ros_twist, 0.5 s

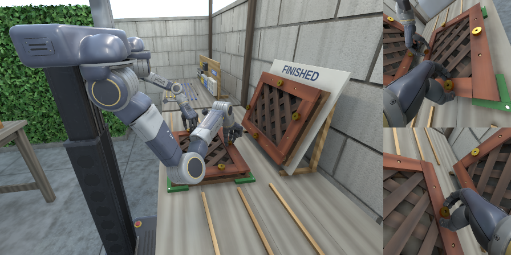R 488 74 69, 0 0 -100, 70 71 0, 34, tips 15 22 124, 24 71 126, 6 72 126, -10 40 66, -21 39 60. L 305 254 68, 0 0 -100, -50 87 0, 40, tips 15 -19 124, 24 -74 126, 6 -74 125, -10 -40 66, -21 -39 59. Base. Camera 221 -696 536, 9 90 -43, 99 -12 -4

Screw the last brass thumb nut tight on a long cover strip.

right_twist: {linear: {x: 0.000, y: 0.000, z: 0.000}, angular: {x: 0.00, y: 0.00, z: -0.03}}
right_gripper: {position: 0.008}
right_thumb: {thumb_x: 0.000, thumb_y: 0.012, thumb_z: 0.000}
right_index: {index_x: 0.000, index_y: -0.004, index_z: 0.000}
right_middle: {middle_x: 0.000, middle_y: -0.018, middle_z: 0.000}
right_ring: {ring_x: 0.000, ring_y: 0.000, ring_z: 0.000}
right_little: {little_x: 0.000, little_y: 0.000, little_z: 0.000}
left_twist: {linear: {x: 0.000, y: 0.000, z: 0.000}, angular: {x: 0.00, y: 0.00, z: 0.00}}
left_gripper: {position: 0.040}
left_thumb: {thumb_x: 0.000, thumb_y: 0.000, thumb_z: 0.000}
left_index: {index_x: 0.000, index_y: 0.000, index_z: 0.000}
left_middle: {middle_x: 0.000, middle_y: 0.000, middle_z: 0.000}
left_ring: {ring_x: 0.000, ring_y: 0.000, ring_z: 0.000}
left_little: {little_x: 0.000, little_y: 0.000, little_z: 0.000}
cmd_vel: {linear: {x: 0.000, y: 0.000}, angular: {z: 0.000}}
